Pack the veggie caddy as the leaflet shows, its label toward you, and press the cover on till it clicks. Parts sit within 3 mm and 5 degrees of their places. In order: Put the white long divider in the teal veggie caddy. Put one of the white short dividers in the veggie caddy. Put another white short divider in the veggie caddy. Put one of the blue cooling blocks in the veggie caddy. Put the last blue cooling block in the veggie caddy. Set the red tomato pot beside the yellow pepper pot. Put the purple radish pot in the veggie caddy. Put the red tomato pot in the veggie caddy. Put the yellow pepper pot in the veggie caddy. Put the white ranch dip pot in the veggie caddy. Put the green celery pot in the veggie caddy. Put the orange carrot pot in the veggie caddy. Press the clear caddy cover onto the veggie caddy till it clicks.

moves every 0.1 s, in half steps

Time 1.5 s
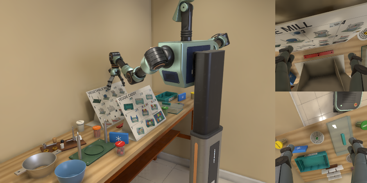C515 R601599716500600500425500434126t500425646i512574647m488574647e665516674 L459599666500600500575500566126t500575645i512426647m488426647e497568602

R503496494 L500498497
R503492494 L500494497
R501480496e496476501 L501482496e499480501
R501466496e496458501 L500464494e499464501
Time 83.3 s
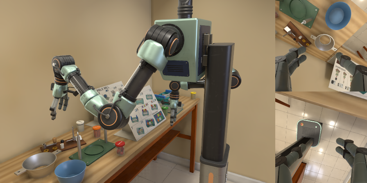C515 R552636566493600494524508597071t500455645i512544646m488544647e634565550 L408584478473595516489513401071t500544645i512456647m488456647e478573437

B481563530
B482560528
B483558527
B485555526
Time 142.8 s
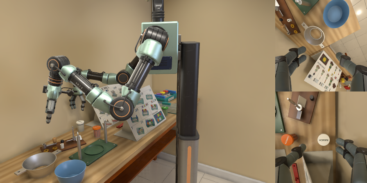C515 R397623603497600491418502557071t500455645i512544647m488544647e479569604 L403584473469595504527513405071t500544645i512456647m488456647e485574458

R502600518520502495500
R502578510510500500500
R504556506
R504526502
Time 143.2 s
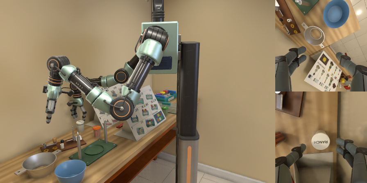C515 R397640606499600501418499558071t500455645i512543647m488544647e476566603 L403584473469595504527513405071t500544645i512456647m488456647e485574458

hold
hold
hold
R504512500t500503500i500497500m500497500
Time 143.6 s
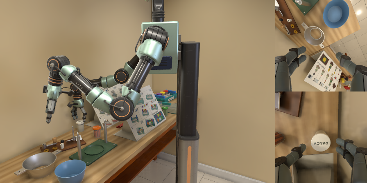C515 R397642606499600501419498558071t500455645i512543647m488544647e476566603 L403584473469595504527513405071t500544645i512456647m488456647e485574458

R506526500t500507500i500495500m500495500
R508532500t500503500i500497500m500497500
R504526502t500509499i500493499m500493499
R504516500t500499500i500501500m500500501
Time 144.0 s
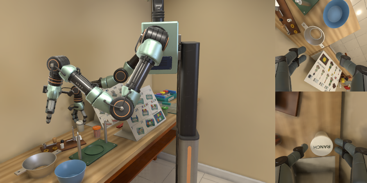C515 R398648606499600501419499558062t500460645i512539646m488540646e475565604 L403584473469595504527513405071t500544645i512456647m488456647e485573458

Ri500501500m500501500
hold
hold
Rt500504500i500496500m500496500
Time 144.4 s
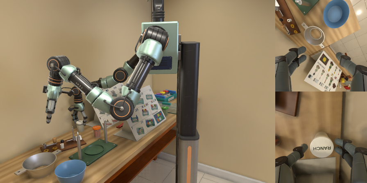C515 R398648606499600501419498558064t500459645i512540646m488540647e474565604 L403584473469595504527513405071t500544645i512456647m488456647e485573458

Rt500505500i500495500m500495500
Rt500505500m500495500
Rt500505500i500495500m500495500
Rt500505500i500495500m500495500
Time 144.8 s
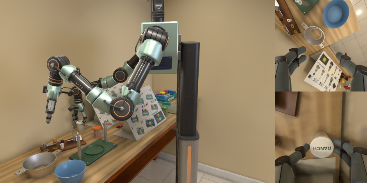C515 R398648606499600501419498558052t500465645i512534646m488535647e474565604 L403584473469595504527513405071t500544645i512456647m488456647e485574458

Rt500505500i500495500m500495500
Rt500501500i500499500m500499500
Rt500511498i500492499m500492499
Rt500523493i500484496m500483496
Rt500531488i500476493m500476493
R504494502t500529489
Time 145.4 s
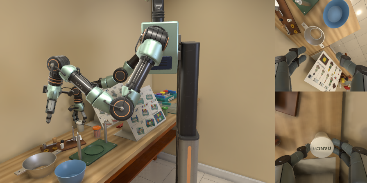C515 R398648606499600501419498558046t500469645i512532646m488533646e474565604 L403584473469595504527513405071t500544645i512456647m488456647e485574458

R502472502t500530489i500475493m500475493
R502446502500502500500
R498418498496508502500
R496400494492516504500
